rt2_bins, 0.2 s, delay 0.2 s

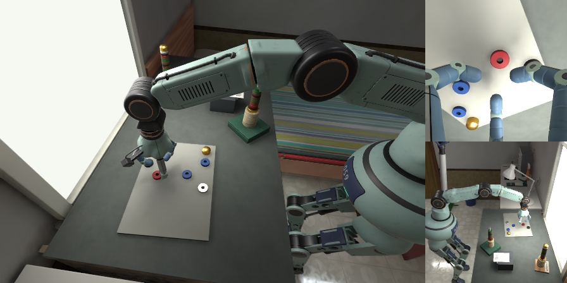R 663 143 56, 2 0 -100, 63 -78 1, 41, tips 0 -29 132, 24 14 132, -24 14 132. Base. Camera 445 460 573, 12 -66 -74, -97 -24 5

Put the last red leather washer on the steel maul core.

0 128 129 127 128 128 128 182 128 128 128 128 128 128 128 128 128 128 128 128
